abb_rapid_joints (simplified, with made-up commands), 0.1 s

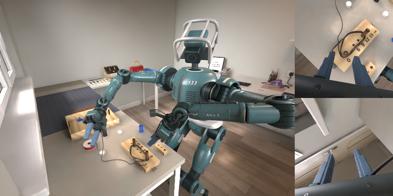R joints 100 24 -114 70 -10 10 -144, 690 -5 208, 59 74 -33, -37 -11 -92, 42. L joints 114 54 -113 119 98 -45 6, 456 113 162, 31 -50 -81, -84 -54 1, 38. Torso joints 288. Base. Camera 789 539 604, -55 -74 -39, -80 60 -3
T_ROB_R: MoveAbsJ [100.3,24.1,-113.9,70.0,-10.4,9.8,-143.5], v10, fine, tool0;
T_ROB_R: g_MoveTo 42.1;
T_ROB_L: MoveAbsJ [114.0,53.9,-113.0,119.2,97.7,-44.7,5.9], v10, fine, tool0;
T_ROB_L: g_MoveTo 37.9;
Set_torso [288.5];
Set_base [0.0,0.0,0.0];

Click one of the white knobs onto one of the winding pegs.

T_ROB_R: MoveAbsJ [105.8,20.4,-123.5,68.1,-10.6,15.1,-138.3], v400, fine, tool0;
T_ROB_R: g_MoveTo 52.4;
T_ROB_L: MoveAbsJ [115.4,66.0,-111.3,125.7,101.2,-46.5,-1.3], v500, fine, tool0;
Set_base [-0.1,-0.2,0.0];
